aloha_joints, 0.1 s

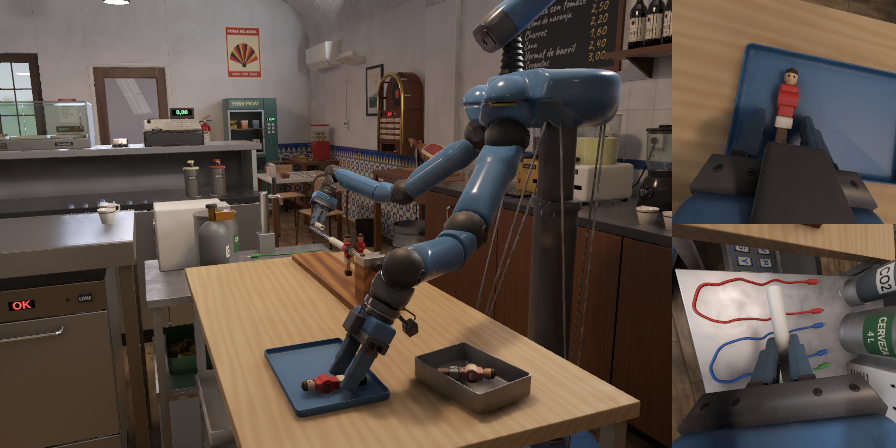R joints 26 47 60 36 -103 43, 684 -365 73, 26 50 -82, 79 38 49, 18. L joints 63 51 45 20 -70 -40, 475 821 24, 48 23 -85, 43 -90 0, 50. Torso joints 615. Base. Camera 390 1727 483, 10 -98 -19, -99 -10 -2
[1.093, 0.890, 0.777, 0.350, -1.224, -0.698, 0.54, 0.448, 0.819, 1.053, 0.623, -1.799, 0.749, 0.19, 0.615, 0.000, 0.000, 0.000]

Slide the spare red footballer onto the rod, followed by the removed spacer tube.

[1.093, 0.889, 0.777, 0.350, -1.223, -0.699, 0.11, 0.448, 0.819, 1.053, 0.623, -1.799, 0.749, 0.00, 0.615, 0.000, 0.000, 0.000]
